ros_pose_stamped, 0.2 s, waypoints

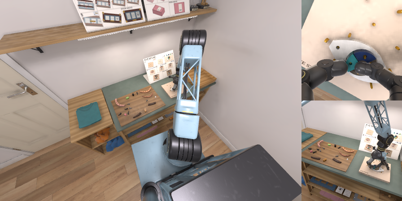R 657 -381 38, -7 3 -100, 63 -77 -7, 11, tips 0 -19 158, 30 115 165, 0 15 160, -30 117 164. Camera 8 177 904, 55 -21 -81, -36 -93 0
pose: {position: {x: 0.6570, y: -0.3808, z: 0.0380}, orientation: {x: -0.941, y: -0.336, z: 0.029, w: 0.027}}
gripper: {position: 0.0108}
thumb: {thumb_x: 0.0000, thumb_y: -0.0190, thumb_z: 0.1580}
index: {index_x: 0.0303, index_y: 0.1149, index_z: 0.1653}
middle: {middle_x: 0.0000, middle_y: 0.0151, middle_z: 0.1602}
ring: {ring_x: -0.0303, ring_y: 0.1167, ring_z: 0.1636}

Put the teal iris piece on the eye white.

pose: {position: {x: 0.6570, y: -0.3809, z: 0.0377}, orientation: {x: -0.941, y: -0.336, z: 0.029, w: 0.027}}
gripper: {position: 0.0000}
thumb: {thumb_x: 0.0000, thumb_y: -0.0130, thumb_z: 0.1550}
index: {index_x: 0.0303, index_y: 0.1172, index_z: 0.1641}
middle: {middle_x: 0.0000, middle_y: 0.0061, middle_z: 0.1552}
ring: {ring_x: -0.0303, ring_y: 0.1217, ring_z: 0.1596}
